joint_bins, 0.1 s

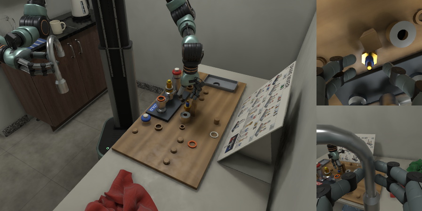R joints 30 3 74 81 -85 14, 605 -31 368, 14 97 -17, 99 -15 0, 13, tips 0 -15 144, 12 15 145, -12 14 145. L joints 0 32 87 32 -87 124, 415 433 83, 0 0 -100, 58 -82 0, 40, tips 0 29 146, 12 -28 147, -12 -28 147. Torso joints 930. Base. Camera 1230 348 717, -77 -5 -64, -4 100 -3

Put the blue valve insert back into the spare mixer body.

128 128 128 128 128 128 0 128 128 128 128 128 128 128 128 128 129 125 121 125 134 125 83 128 128 128 128 128 128 128 128 128 128 128 128 128
